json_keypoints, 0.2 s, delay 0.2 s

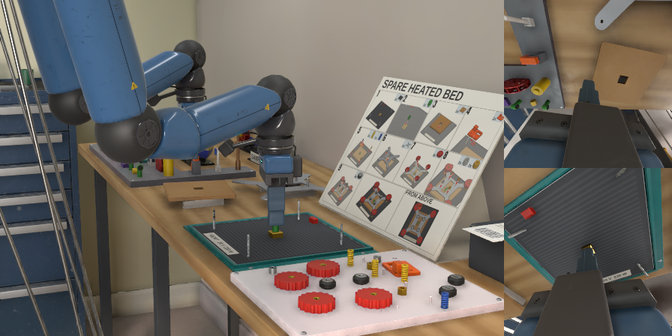R 455 -53 30, 2 0 -100, -27 -96 0, 0. L 435 384 75, 1 1 -100, -19 -98 -1, 0. Base. Camera -96 -1289 405, 37 91 -20, 93 -38 0
{"right": {"points": [452.9, -52.6, 149.8, 457.6, -43.0, 29.9, 452.2, -62.2, 29.8]}, "left": {"points": [433.9, 383.4, 194.7, 433.1, 374.5, 74.6, 436.9, 394.1, 74.8]}, "base": [0.0, 0.0, 0.000]}

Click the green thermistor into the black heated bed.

{"right": {"points": [456.7, -51.8, 147.6, 463.2, -35.0, 27.6, 453.7, -68.7, 27.5]}, "left": {"points": [439.3, 383.7, 191.9, 437.9, 374.7, 71.9, 441.6, 394.4, 72.0]}, "base": [0.2, 0.1, 0.000]}
